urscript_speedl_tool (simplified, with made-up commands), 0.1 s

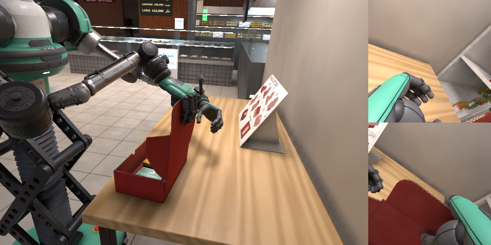R 14 260 644, 9 100 -3, 95 -10 -29, 1, tips 15 35 124, 21 51 126, 4 52 125, -13 54 122, -28 52 110. L 96 326 777, -38 25 -89, -93 -7 37, 39, tips 15 -20 124, 21 -74 125, 4 -74 125, -13 -74 122, -28 -76 109. Base. Camera 487, 2 39 92, 100 -4 0

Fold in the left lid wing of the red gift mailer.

right: speedl(in_tool([0.000, 0.000, 0.000, 0.00, 0.00, 0.00]), a=5)
right: rq_move(255)
right: set_thumb([0.010, 0.113, -0.063])
right: set_index([0.000, -0.059, -0.034])
right: set_middle([0.000, -0.028, -0.013])
right: set_ring([0.000, 0.000, 0.000])
right: set_little([0.000, 0.000, 0.000])
left: speedl(in_tool([0.000, 0.000, 0.000, 0.00, 0.00, 0.00]), a=5)
left: rq_move(150)
left: set_thumb([0.000, 0.000, 0.000])
left: set_index([0.000, 0.000, 0.000])
left: set_middle([0.000, 0.000, 0.000])
left: set_ring([0.000, 0.000, 0.000])
left: set_little([0.000, 0.000, 0.000])
set_base([0.000, 0.000, 0.00])
